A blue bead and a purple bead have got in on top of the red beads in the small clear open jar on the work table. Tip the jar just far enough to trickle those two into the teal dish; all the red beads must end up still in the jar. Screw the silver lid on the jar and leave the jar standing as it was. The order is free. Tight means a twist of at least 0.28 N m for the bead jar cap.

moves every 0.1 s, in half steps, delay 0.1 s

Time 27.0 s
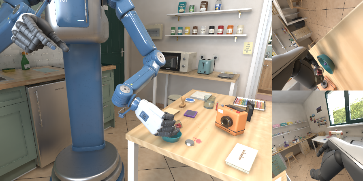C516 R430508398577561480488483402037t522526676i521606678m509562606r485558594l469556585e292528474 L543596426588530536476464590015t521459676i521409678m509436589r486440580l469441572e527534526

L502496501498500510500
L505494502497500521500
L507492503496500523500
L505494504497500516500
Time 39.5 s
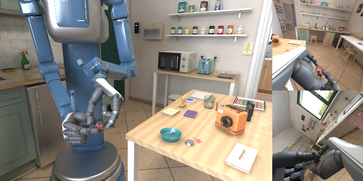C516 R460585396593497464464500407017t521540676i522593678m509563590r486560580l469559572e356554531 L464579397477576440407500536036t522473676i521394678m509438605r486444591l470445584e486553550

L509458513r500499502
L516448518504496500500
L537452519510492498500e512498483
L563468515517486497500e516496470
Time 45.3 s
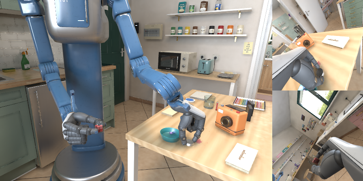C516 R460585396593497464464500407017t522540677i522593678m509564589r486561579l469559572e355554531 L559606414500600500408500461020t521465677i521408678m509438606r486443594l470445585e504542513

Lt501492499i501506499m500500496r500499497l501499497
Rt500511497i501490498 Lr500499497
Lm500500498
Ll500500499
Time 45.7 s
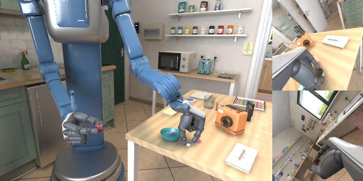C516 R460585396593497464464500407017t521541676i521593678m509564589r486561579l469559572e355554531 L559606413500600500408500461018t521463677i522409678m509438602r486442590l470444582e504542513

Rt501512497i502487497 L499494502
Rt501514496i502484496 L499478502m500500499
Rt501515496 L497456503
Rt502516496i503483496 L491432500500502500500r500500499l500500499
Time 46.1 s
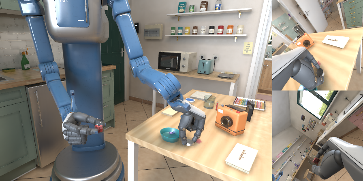C516 R460585396593497464464500407016t521541676i521593678m509564589r486561579l469559572e355554531 L559605414500600500408500461018t521463677i522409678m509438601r486442590l470444581e504542513

Ri503483496 L479422497500504500500m500500499
L454424490500510500500
L426434484502516501500m500500499r499500499l501500499
L407444482502518501500e484504493
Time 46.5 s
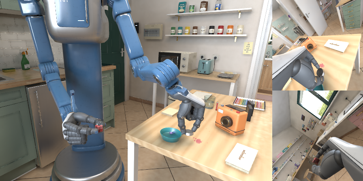C516 R460585396593497464464500407016t521541676i522593678m509564589r486561579l469559572e355554531 L555591413500600499407500464018t521463677i522409678m509438600r486442589l469444580e504542514

L402448480502520501500m499500499e481502489
L399454481502520501500r500499499e477504488
L396456477499520502500m500500499e472502485
L395460479499520502500e472502483
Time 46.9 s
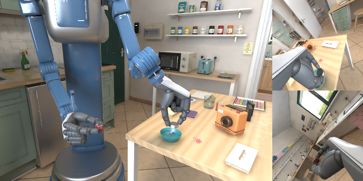C516 R460585396593497464464500407016t521541676i522593678m509564589r486561579l469559572e355554531 L534580408501600500402501478018t521463677i522409678m509438599r486442588l470444579e499544513

L395460479501522503500
L395462479502522501500
L394462477499522502500
L393464478499520502500e439506475
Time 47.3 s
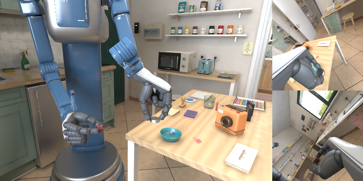C516 R460585396593497464464500407016t521541676i522593678m509564589r486561579l469559572e355554531 L513572404501600500400501493018t521463677i522409678m509438599r486442587l470444579e492544510

L397466480501520503500e424508474
L393468480502520501500e419504475
L393468478500520500500e427500476
L395474479500518500500e434496477
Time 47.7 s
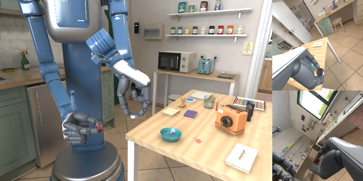C516 R460585396593497464464500407016t521541676i522593678m509564589r486561579l469559572e355554531 L492566399500600501400500507018t521463677i522409678m509438599r486442587l470444579e477545505

L400482479499514502500e440496477
L412496482499508502500
L423510485499504502500e462494483
L441516491500502500500e477494488
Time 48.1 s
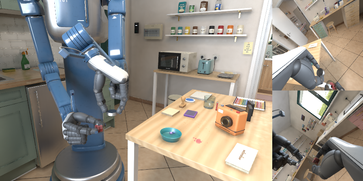C516 R460585396593497464464500407016t521541676i522593678m509564589r486561579l469559572e356554531 L474564395500600501401500515018t521463677i522409678m509438599r486442587l470444579e467544502

L455514493e485494489
L475506497e493496492
hold
hold
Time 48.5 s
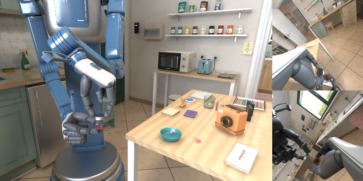C516 R460585396593497464464500407016t521541676i522593678m509564589r486561579l469559572e355554531 L466567393501600501401501516018t521463677i522409678m509438599r486442587l470444579e465544501

hold
hold
hold
hold
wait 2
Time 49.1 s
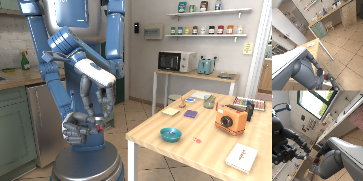C516 R460585396593497464464500407016t521541676i522593678m509564589r486561579l469559572e355554531 L466567393500600501401500516018t521463677i522409678m509438599r486442587l470444579e465544501

L497502507
L492506512
L492510514
L492510512e506504507
L495512506
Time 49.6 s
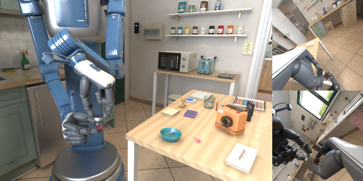C516 R460585396593497464464500407016t521541676i522593678m509564589r486561579l469559572e355554531 L465569395500600500401500516018t521463677i522409678m509438599r486442587l470444579e465545503

L498510504
L499508502
L499504502
L499504502
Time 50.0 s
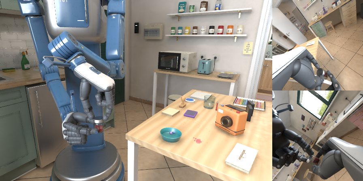C516 R460585396593497464464500407016t521541676i522593678m509564589r486561579l469559572e355554531 L465571395500600501401500516018t521462677i522409678m509438599r486442587l470444579e465545503

L499502502t502493499i500506499
hold
hold
hold
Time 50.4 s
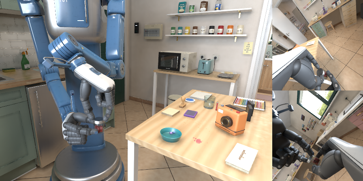C516 R460585396593497464464500407016t521541676i522593678m509564589r486561579l469559572e355554531 L465571395500600501401500516017t522462677i521409678m509438598r486442587l470444579e465545504

L497500501497544501500
L497500501497586501500e601516554
L500502504497610501500
L499500502497612501500e643496558
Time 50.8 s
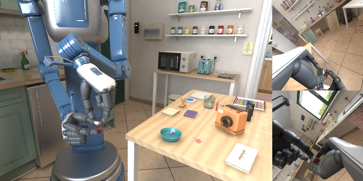C516 R459585396593497464464500407016t521542676i522593678m509564589r486561579l469559572e355554531 L464571395501600501414500550017t523462677i521409679m509438598r486442587l470444579e474547509

L497500501498614504500
L495500502498606504500t499493498
L497500503498570505500
hold
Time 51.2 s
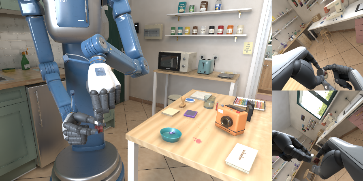C516 R460585396593497464464500407016t521541676i521593678m509564589r486561579l469559572e356554531 L464571395501600501474499596017t522462676i521409679m509438598r486442587l470444579e505543518

hold
hold
L497500503
L497500503498522499500e535486500
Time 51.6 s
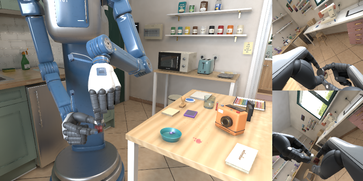C516 R460585396593497464464500407016t521541676i521593678m509564589r486561579l469559572e355554531 L464571395499600500475500597017t522462676i521409679m509438598r486442587l470444579e506543520

L497502503498564499500
L498502504500592500500
L500500504501598503500
L496500505500596504500
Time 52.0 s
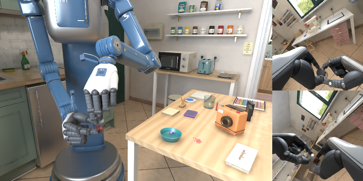C516 R460585396593497464464500407016t521541676i521593678m509564589r486561579l469559572e356554531 L463572395502600500527499596017t522462676i521409679m509438598r486442587l470444579e525533517

Rt503516496 L496500505499592506500
L496500505499588506500
L498498504500572504500
L498498504500540504500
